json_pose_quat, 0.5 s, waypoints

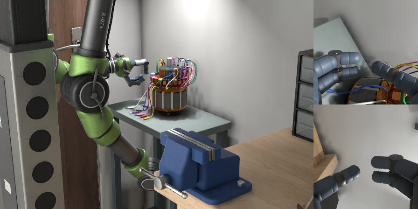R 391 -283 -1, 100 7 0, -7 100 1, 14, tips 0 -16 130, 12 15 131, -12 15 131. L 524 316 116, 88 -2 -48, 40 -51 76, 14, tips 0 16 130, 12 -15 130, -12 -15 131. Base. Camera -619 -1354 672, 55 77 -32, 81 -59 -1
{"right": {"position": [0.391, -0.283, -0.001], "rotation": [0.706, -0.022, 0.707, 0.025], "gripper": 0.014, "thumb": [0.000, -0.016, 0.130], "index": [0.012, 0.015, 0.131], "middle": [-0.012, 0.015, 0.131]}, "left": {"position": [0.524, 0.316, 0.116], "rotation": [0.259, 0.749, 0.421, 0.442], "gripper": 0.014, "thumb": [0.000, 0.016, 0.130], "index": [0.012, -0.015, 0.130], "middle": [-0.012, -0.015, 0.131]}, "base": [0.000, 0.000, 0.000]}

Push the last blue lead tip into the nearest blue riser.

{"left": {"position": [0.532, 0.333, 0.098], "rotation": [-0.057, 0.811, 0.142, 0.564], "thumb": [0.000, 0.017, 0.130], "index": [0.012, -0.016, 0.130]}}
